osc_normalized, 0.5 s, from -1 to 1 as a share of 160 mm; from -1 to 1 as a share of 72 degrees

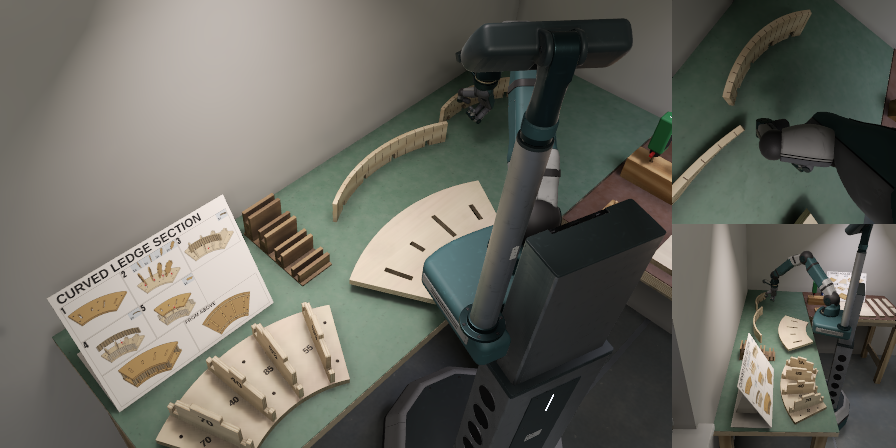R 573 -193 122, -2 60 -80, 2 -80 -60, 0, tips 55 49 67, 20 35 73, 6 36 72. Base. Camera -596 724 1322, 61 -27 -75, -41 -91 0

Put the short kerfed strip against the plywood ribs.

[0.002, 0.003, 0.001, 0.000, 0.000, 0.000, 1.00, 0.000, 0.000, 0.000, 0.000, 0.000, 0.000, 0.000, 0.000, 0.000, 0.604, -0.034, -0.093]
